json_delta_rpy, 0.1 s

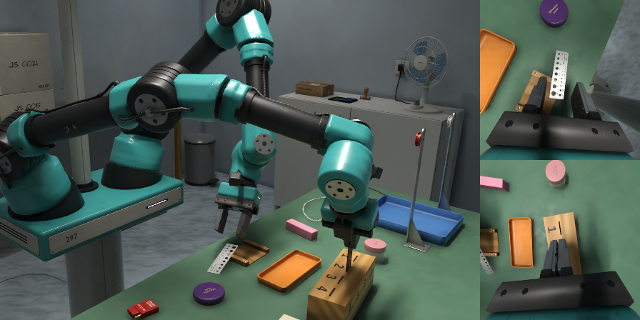R 793 55 134, -7 50 -86, 99 14 0, 1. L 504 31 68, 16 -59 -79, -97 -25 0, 44. Camera 1127 -753 560, -58 76 -31, 79 61 2

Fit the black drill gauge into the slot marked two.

{"right": {"position": {"x": 0.0, "y": 0.0, "z": -2.2}, "grip": 0.00}}
